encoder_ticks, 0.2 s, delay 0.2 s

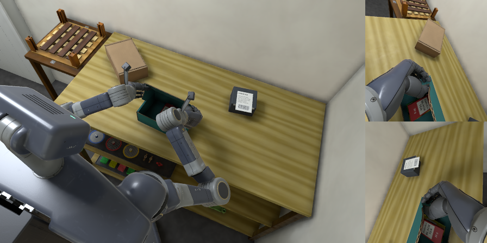R joints 40 54 -71 115 16 -101 155, 543 -161 164, 74 42 -52, 16 -86 -48, 4, tips 14 38 122, 21 54 125, 5 61 126, -12 62 121, -27 60 109. L joints 15 49 -59 106 5 -105 153, 552 52 165, 71 -48 -52, -22 -85 48, 4, tips 13 -38 122, 21 -53 124, 4 -61 126, -12 -62 121, -27 -67 109. Torso joints 544. Base. Camera -64 -339 1053, 50 17 -85, 42 -91 7
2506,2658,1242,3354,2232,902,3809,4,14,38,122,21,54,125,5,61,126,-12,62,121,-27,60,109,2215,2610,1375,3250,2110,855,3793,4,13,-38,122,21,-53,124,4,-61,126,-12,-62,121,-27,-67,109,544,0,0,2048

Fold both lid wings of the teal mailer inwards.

2666,2460,1049,3422,1932,1086,3793,0,17,49,119,21,49,123,4,53,123,-12,61,121,-27,61,109,2306,2416,1248,3318,1838,1026,3798,0,16,-49,119,20,-49,122,4,-53,123,-12,-61,121,-28,-67,109,544,0,0,2048
